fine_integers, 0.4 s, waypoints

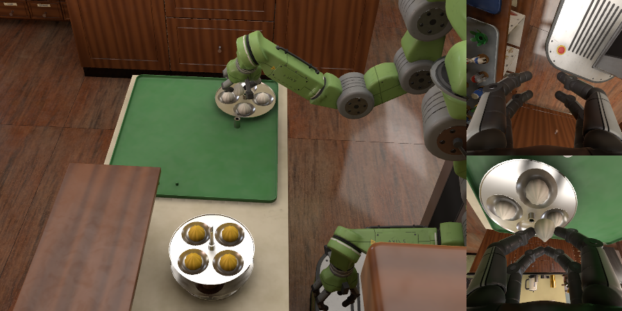R 531 -286 907, 20 -53 -82, 94 35 0, 28, tips 19 -21 146, 18 23 146, -18 6 145, -18 -6 145. L 213 187 560, 0 0 -100, -94 -34 0, 39, tips 18 27 147, 18 -27 147, -18 -27 147, -18 27 147. Base. Camera 397 997 1889, 8 -70 -71, -99 -12 1
53089,-28640,90654,14873,21368,-4605,2777,1853,-2059,14625,1842,2318,14613,-1842,617,14536,-1842,-623,14537,21295,18733,55994,25681,-18065,3,3881,1842,2747,14680,1842,-2734,14660,-1842,-2735,14660,-1842,2737,14661,0,0,0

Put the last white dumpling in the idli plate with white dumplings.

51531,-35493,90328,15225,21138,-4778,1287,1853,-1687,14506,1842,1655,14445,-1842,35,14286,-1842,-41,14287,21254,18742,56003,25685,-18070,2,3925,1842,2766,14684,1842,-2790,14678,-1842,-2790,14678,-1842,2770,14681,52,61,1
